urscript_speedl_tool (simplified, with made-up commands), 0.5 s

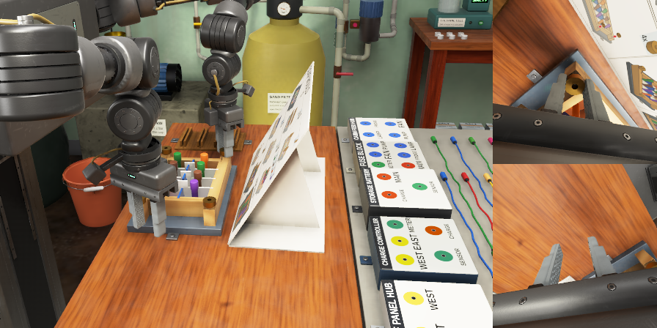R -176 502 758, 0 100 0, -83 0 56, 38. L -61 550 1159, 0 100 0, 53 0 -85, 25. Base. Camera 624, -1 45 89, 100 2 0

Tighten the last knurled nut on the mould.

right: speedl(in_tool([0.000, 0.000, 0.000, 0.00, 0.00, 0.00]), a=5)
right: rq_move(166)
left: speedl(in_tool([0.000, 0.000, 0.000, 0.00, 0.00, 1.93]), a=5)
left: rq_move(255)
set_base([0.000, 0.000, 0.000])
